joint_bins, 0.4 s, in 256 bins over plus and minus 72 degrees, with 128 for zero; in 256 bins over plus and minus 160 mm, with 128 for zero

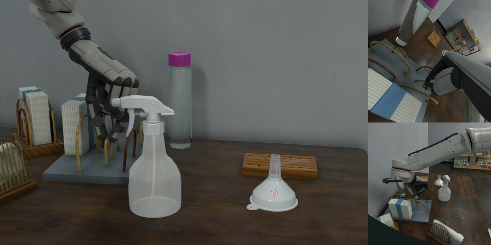R joints -34 44 68 -62 100 71, 644 260 85, -20 0 -98, 43 -90 -8, 0, tips 22 55 176, 23 76 178, 9 62 95, -14 57 85, -30 58 77. Torso joints 419. Camera -115 -462 400, 79 55 -27, 57 -82 -1

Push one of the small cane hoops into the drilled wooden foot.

128 126 119 122 144 117 0 128 128 128 128 128 128 128 129 125 127 129 125 127 129 125 128
